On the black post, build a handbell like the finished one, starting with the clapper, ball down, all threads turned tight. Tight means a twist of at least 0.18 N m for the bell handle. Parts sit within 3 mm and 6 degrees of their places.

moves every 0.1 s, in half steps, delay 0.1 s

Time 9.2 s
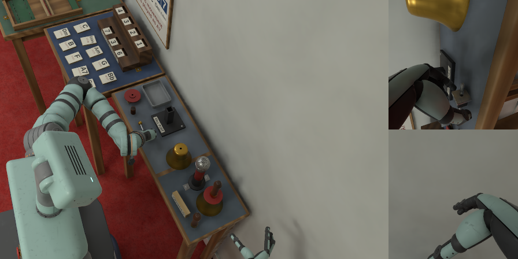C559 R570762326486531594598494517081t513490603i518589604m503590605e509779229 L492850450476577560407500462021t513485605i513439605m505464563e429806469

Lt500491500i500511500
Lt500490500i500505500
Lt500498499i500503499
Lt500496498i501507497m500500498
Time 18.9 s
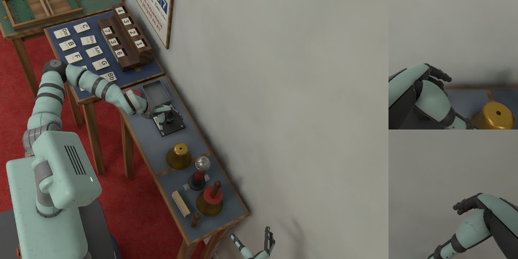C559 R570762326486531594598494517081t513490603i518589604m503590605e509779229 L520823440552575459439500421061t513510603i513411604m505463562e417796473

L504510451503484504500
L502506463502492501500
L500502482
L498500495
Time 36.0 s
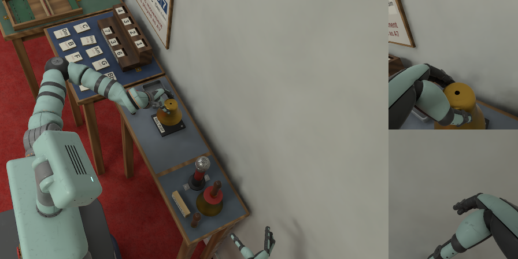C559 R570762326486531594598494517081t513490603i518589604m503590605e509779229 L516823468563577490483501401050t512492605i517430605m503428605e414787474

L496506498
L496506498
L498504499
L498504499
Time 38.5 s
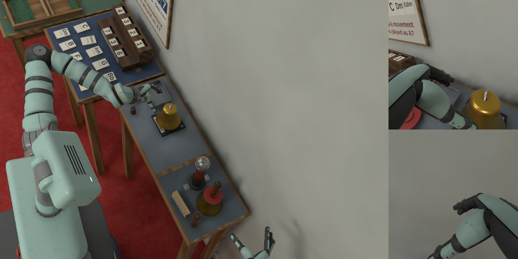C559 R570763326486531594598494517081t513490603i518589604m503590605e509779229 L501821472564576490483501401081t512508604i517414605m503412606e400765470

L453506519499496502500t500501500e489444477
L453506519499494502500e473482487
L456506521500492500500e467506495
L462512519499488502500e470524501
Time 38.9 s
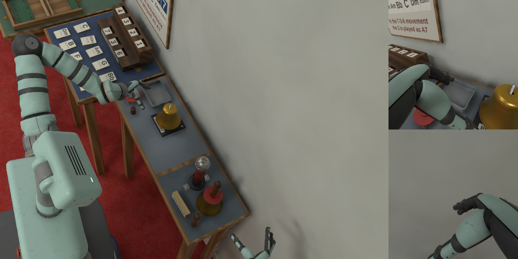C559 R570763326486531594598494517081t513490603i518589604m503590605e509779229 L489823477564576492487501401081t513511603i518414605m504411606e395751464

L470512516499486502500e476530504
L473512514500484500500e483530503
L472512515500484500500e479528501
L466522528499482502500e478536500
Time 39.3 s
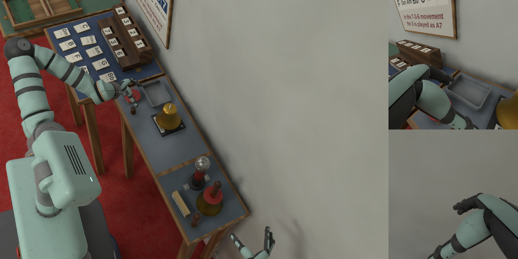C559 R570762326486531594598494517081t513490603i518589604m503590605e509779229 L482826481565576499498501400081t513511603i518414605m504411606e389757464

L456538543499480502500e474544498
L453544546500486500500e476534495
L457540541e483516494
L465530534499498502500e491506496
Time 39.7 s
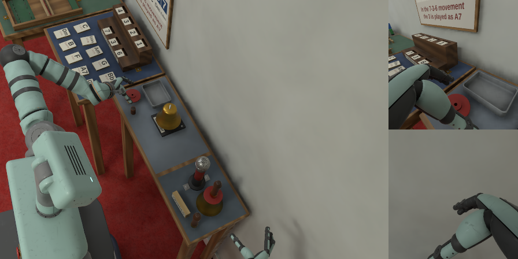C559 R570762326486531594598494517081t513490603i518589604m503590605e509779229 L473835490564576506509501400081t513511603i518414605m504411606e383764463

L473520527
L486510515
L494502504
hold
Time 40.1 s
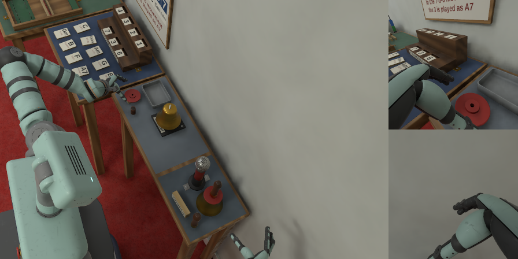C559 R570762326486531594598494517081t513490603i518589604m503590605e509779229 L469839495564577506509500400081t513511603i518414605m504411606e382765462

hold
L498496499
Li500497499m500502500
Li498497499m500520498
Li496497499m500539486
Li496498499m501546466
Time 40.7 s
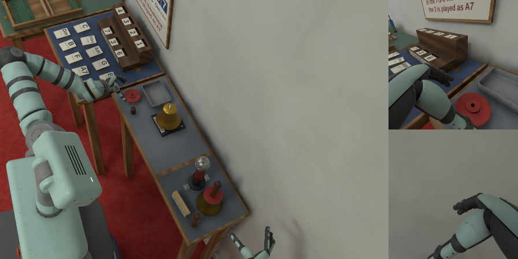C559 R570762326486531594598494517081t513490603i518589604m503590605e509779229 L469839495564577506509500400080t513511603i517413605m504423605e382765462

Lm502532461
Lm501513472
hold
hold
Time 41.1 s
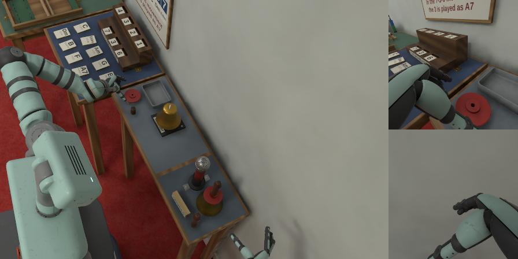C559 R570762326486531594598494517081t513490603i518589604m503590605e509779229 L469839495564577506509500400061t513511603i513411604m505463564e382765462

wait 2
R496494498
R498492499 L498496499
Re501498503 Le501498503
hold
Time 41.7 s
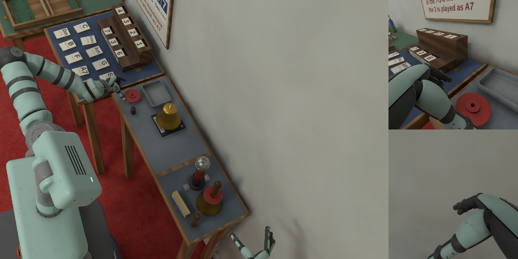C559 R570762326486531594598494517081t513490603i518589604m503590605e509778229 L469839495564577506509500400061t513511603i513411604m505463563e382765462

hold
hold
L498496499
hold
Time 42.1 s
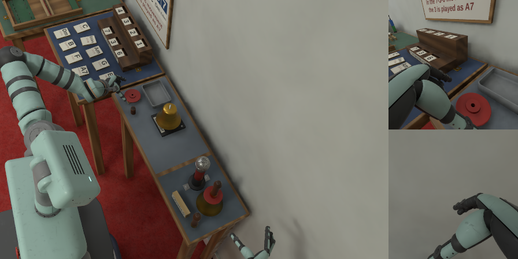C559 R570762326486531594598494517081t513490603i518589604m503590605e509778229 L469839495564577506509500400061t513511603i513411604m505463563e382765462

R496496498
hold
hold
L497496501
hold
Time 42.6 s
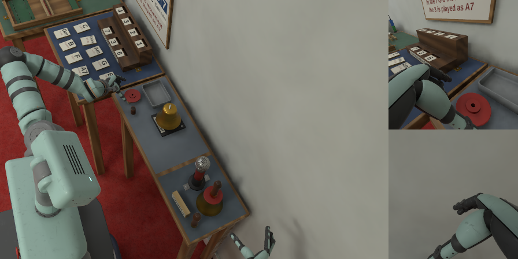C559 R570762326486531594598494517081t513490603i518589604m503590605e509778229 L469839495564577506509500400061t513511603i513411604m505463563e382765462

L498496499
hold
L501500498499500502500
L511510501498500513500
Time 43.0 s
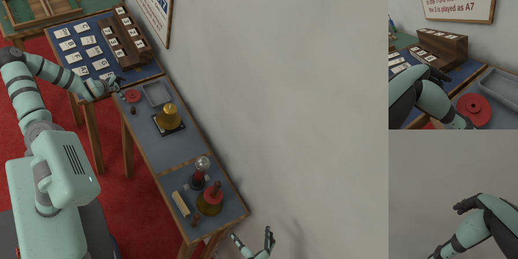C559 R570762326486531594598494517081t513490603i518589604m503590605e509778229 L469839495563577506509500400061t513511603i513411604m505463563e382765462

L520520501498502521500
L524528501498502526500
L523528503499500524500
L517522502499500515500e559492520
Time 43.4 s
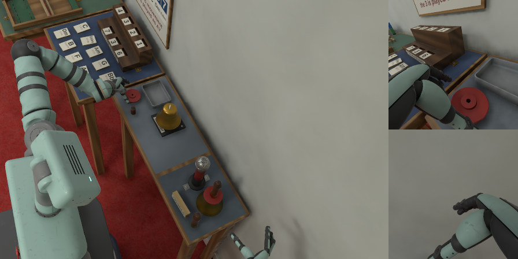C559 R570762326486531594598494517081t513490603i518589604m503590605e509778229 L474846496549587504508500400061t513511603i513411604m505463563e399759468

L512516499e527512513
L507516499e513522511
L506514501e512522508
L504508500e506516505
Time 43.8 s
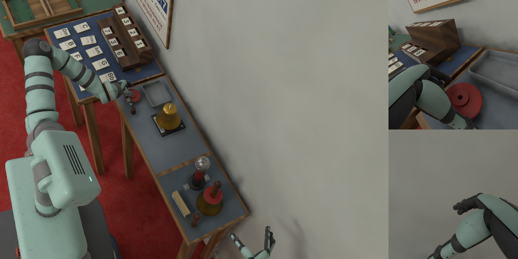C559 R570761326486531594598494517081t513490603i518589604m503590605e509778229 L476850496547588504508500400061t513511603i513411604m505463563e403762470

hold
L499498497
hold
hold
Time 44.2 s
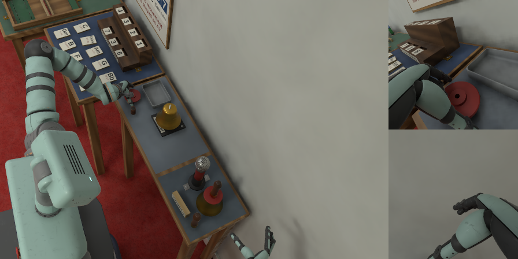C559 R570762326486531594598494517081t513490603i518589604m503590605e509778229 L477850496547588504508500400061t513511603i513411604m505463563e403763470

L497498501t500495501i499505501
Lt500490501i499510501
Lt500487501i500511501
L498498499t500496501i500502501
Lt500491501i500508501m500500498
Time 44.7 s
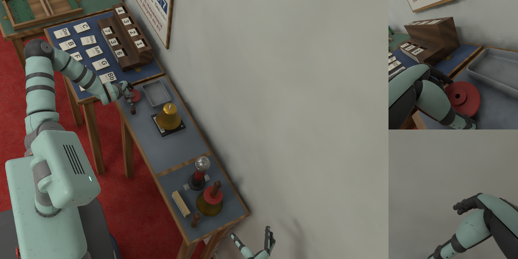C559 R570762326486531594598494517081t513490603i518589604m503590605e509778229 L476851496547588504508500400046t513500605i513421605m505463563e403763470

Lt501484500i501517500m500500497
Lt501478499i501523499
Lm501500497
Lt500478499
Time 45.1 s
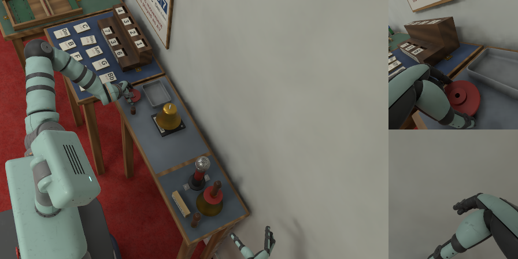C559 R570762326486531594598494517081t513490603i518589604m503590605e509778229 L476851496547588504508500400042t513498605i513424606m505463560e403763471

L498494499m500500497
L497484496
L496472496
L494458495500504500500t502479499m500500498
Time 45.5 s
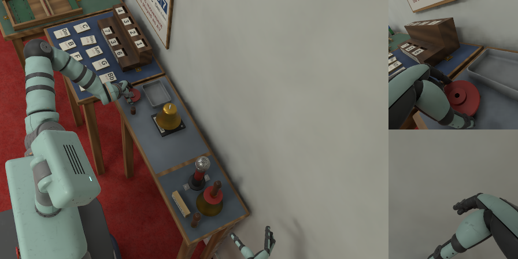C559 R570762326486531594598494517081t513490603i518589604m503590605e509778229 L476849496547588504508500400042t512498605i512424606m505463557e401761470

L492446494500508500500
L494434490500514500500
L497426487500522500500m500500498
L507420481500528500500
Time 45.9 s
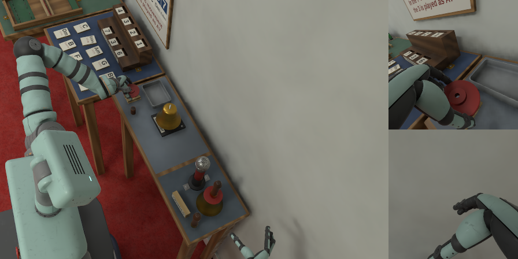C559 R570762326486531594598494517081t513490603i518589604m503590605e509778229 L475837494547588500500500400042t513498605i512424606m505463555e393754465

L521418470498532499500
L542430460498536499500t501479499m500499498
L563448453501536498500
L576464450501532498500
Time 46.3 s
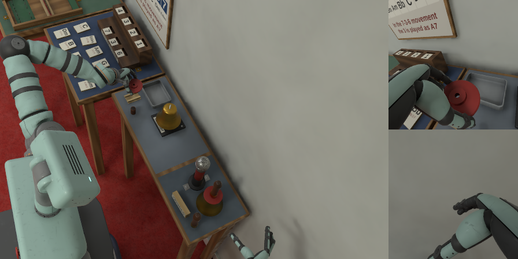C559 R570761326486531594598494517081t513490603i518589604m503590605e509778229 L480822488546588489478499402042t513498605i512424606m505463553e389751462

L582474451500528500500
L578480454500518500500
L572484458499508497500
L563488462
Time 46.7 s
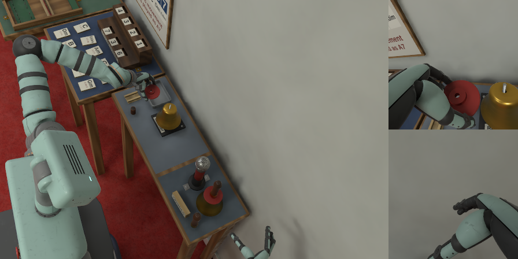C559 R570762326486531594598494517081t513490603i518589604m503590605e509778229 L498817477542588481459500409042t513498605i512424606m505462552e398755467

L556492468
L547498472
L538504477500500500500
L525512486
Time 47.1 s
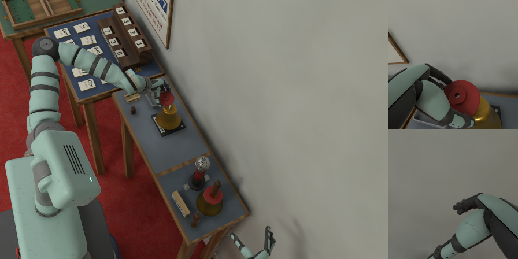C559 R570762326486531594598494517081t513490603i518589604m503590605e509778229 L513816470543588480458500409042t513498605i512424606m505462552e413761472

L511516492
L502508496501500498500
hold
hold
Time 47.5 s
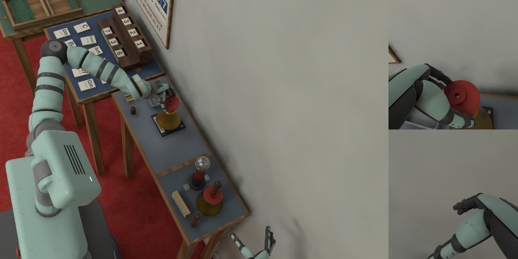C559 R570762326486531594598494517081t513490603i518589604m503590605e509778229 L515819468543588480458500409042t513498605i512424606m505462552e415763472

hold
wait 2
L499498502
hold
hold
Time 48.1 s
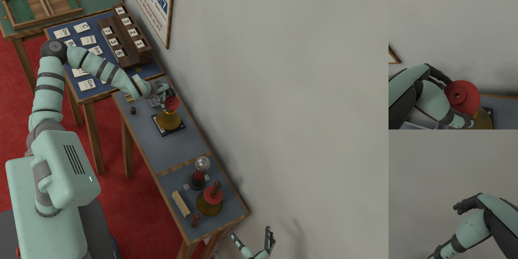C559 R570762326486531594598494517081t513490603i518589604m503590605e509778229 L516819468543588480458500409042t513498605i512424606m505462552e415763472

hold
L498498499
L499500497499500502500
L499504497498500504500
L498506499
L498508499
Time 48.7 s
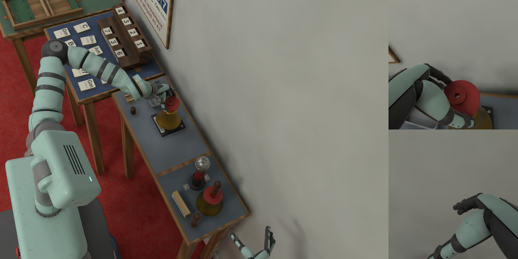C559 R570762326486531594598494517081t513490603i518589604m503590605e509778229 L516820468542589480458499409042t513498605i512424606m505462552e416764472

L498508499
L496508498
L496508498
L498508499
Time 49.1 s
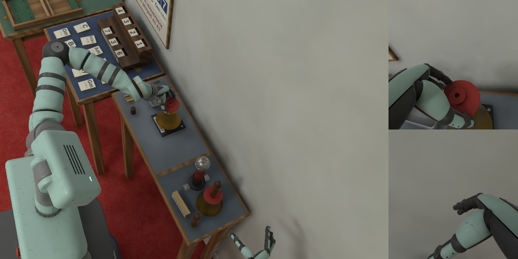C559 R570762326486531594598494517081t513490603i518589604m503590605e509778229 L516822468542589480458499409042t513498605i512424606m505462552e417765473

L498508499
L498508499
L498508499
L498508499
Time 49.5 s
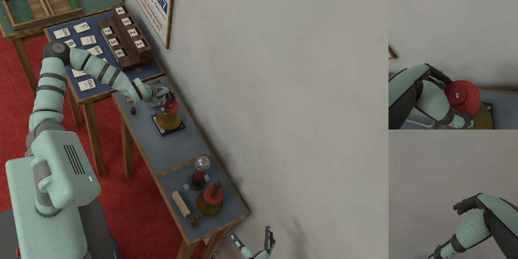C559 R570762326486531594598494517081t513490603i518589604m503590605e509778229 L516825468542589479458499409042t513498605i512424606m505462552e417766473

L498508499
L498506499
hold
hold
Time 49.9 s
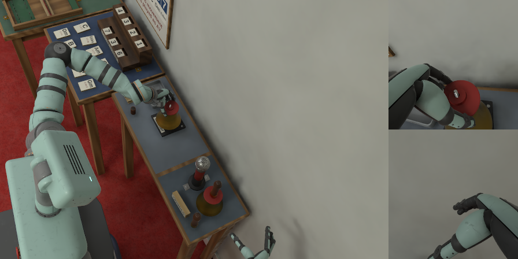C559 R570762326486531594598494517081t513490603i518589604m503590605e509778229 L516827468542589479458499409042t513498605i512424606m505462552e418766473

L497498501t500484500i501515500
L497496501t500495500i501505500
L497494501t500501500i500499500
L496492500t500501500i500499500
L491480500t500501500i499499500
L488466496t500502500i500499500
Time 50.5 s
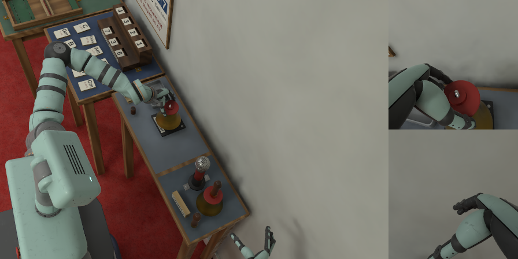C559 R570762326486531594598494517081t513490603i518589604m503590605e509778229 L515826468542589479458498409046t513500605i513421605m505462552e416765473

L488460479t500506500i500495500m500500502
L491456460t500509499i500491499m500501505
L494460435i501493498m500502506
L499466417t500504499i501496499m500501506
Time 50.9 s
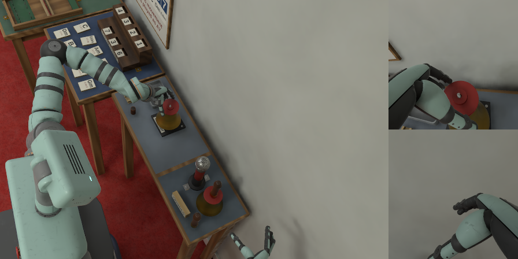C559 R570762326486531594598494517081t513490603i518589604m503590605e509778229 L513818464542588480458499409055t513506604i512414605m505462554e415763472

L502472405502502501500i500499499m500500505e547500501
L504476397501504503500i500499500e564496496
L505478395503508508500m500500502
L508482394505514512500
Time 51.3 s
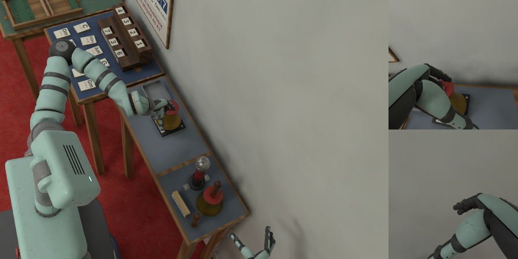C559 R570762326486531594598494517081t513490603i518589604m503590605e509778229 L514812441540589480457499410060t513510603i513411604m505463561e429762472

L508482394507516512500m500500501
L508482394507518512500
L509482395508520515500
L510484394507520517500
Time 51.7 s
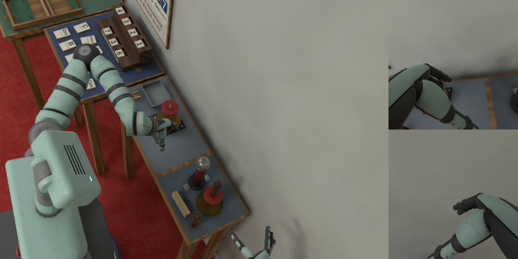C559 R570762326486531594598494517081t513490603i518589604m503590605e509778229 L516809417528594481446499416060t513510603i513411604m505463562e451760465

L515488393507520517500
L521494394508522515500
L530502399508522515500
L537508402507520517500
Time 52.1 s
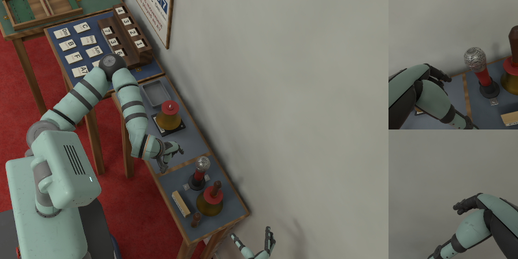C559 R570762326486531594598494517081t513490603i518589604m503590605e509778229 L521807394513598484433497426060t513510603i513411604m505463562e472755449

L544516406508520515500
L550522413506520514500e565534418
L553528424505518512500
L554530435505514509500
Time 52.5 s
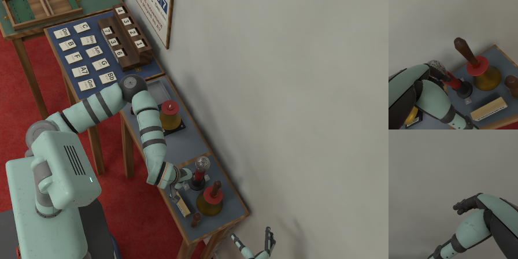C559 R570762326486531594598494517081t513490603i518589604m503590605e509778229 L531812373498599490424492436060t513510603i513411604m505463562e486759430

L548528448504512506500
L542526460502508505500
L534522472501506503500
L525516481
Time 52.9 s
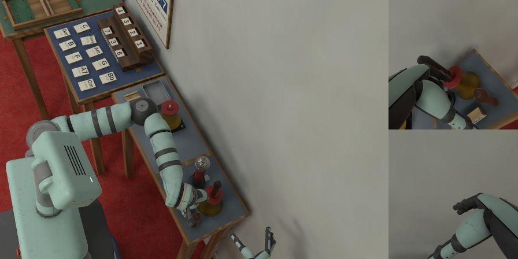C559 R570762326486531594598494517081t513490603i518589604m503590605e508778229 L541819362491599494419489442060t513510603i513411604m505463562e492766417

L512506493
L502500501
hold
L496496503500500500500
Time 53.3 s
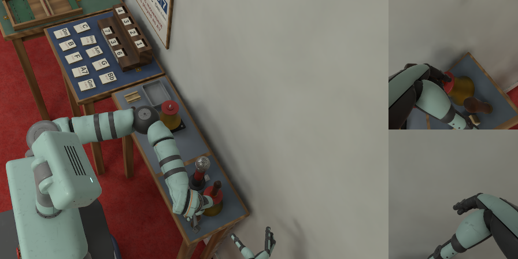C559 R570762326486531594598494517081t513490603i518589604m503590605e508778229 L544820360491599494419489443060t513510603i513411604m505463562e493767416

hold
hold
hold
Li501500500m500500504
Li502500500m499499517
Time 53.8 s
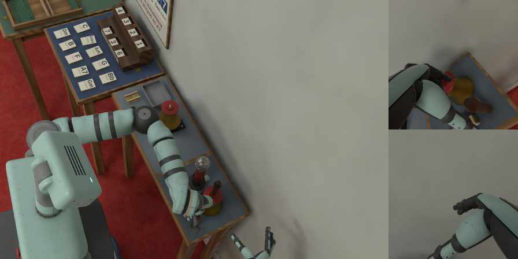C559 R570762326486531594598494517081t513490603i518589604m503590605e508778229 L544820360491599494419489443060t513510603i513411604m505463563e493767416

L497498501i504499500m498481535
Li504499500m499454537
Lm499455524
Lm500466507
